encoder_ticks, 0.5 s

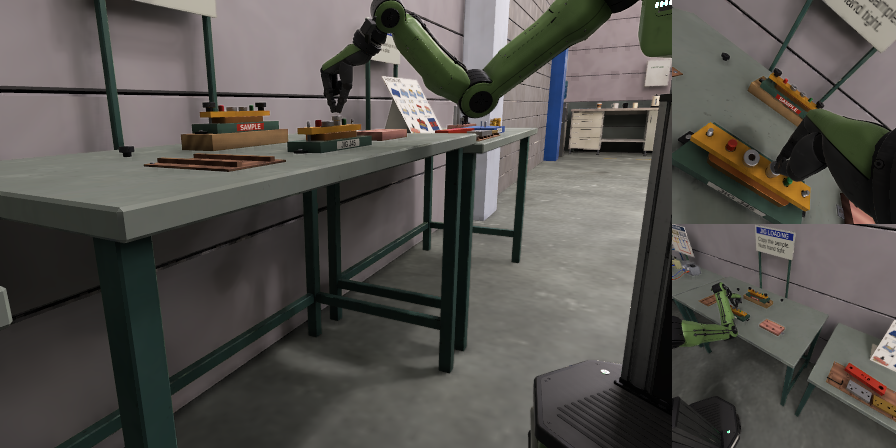R joints 35 33 95 -102 41, 577 -442 952, 5 -7 -100, 60 -80 8, 0, tips 15 40 124, 17 51 126, 6 44 68, -10 41 61. Torso joints 648. Base. Camera 1004 548 944, -38 -89 -24, -92 40 -2
2451,2418,3133,892,2513,0,15,40,124,17,51,126,6,44,68,-10,41,61,648,0,0,2048

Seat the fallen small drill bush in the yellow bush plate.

2441,2418,3134,899,2519,0,15,43,122,18,46,124,6,44,68,-10,41,61,648,0,0,2048
